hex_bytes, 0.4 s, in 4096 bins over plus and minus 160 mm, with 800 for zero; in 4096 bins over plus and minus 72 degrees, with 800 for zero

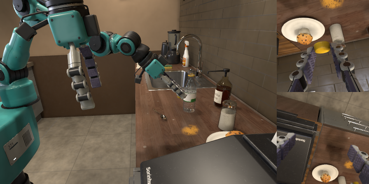R -106 135 348, 12 99 4, -8 -3 100, 100. L 146 239 597, 70 72 -1, 1 0 100, 30. Camera 447, -2 36 93, 100 4 0

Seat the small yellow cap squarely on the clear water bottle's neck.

507C0AA537896A376323550AC9686872C80771EFE0
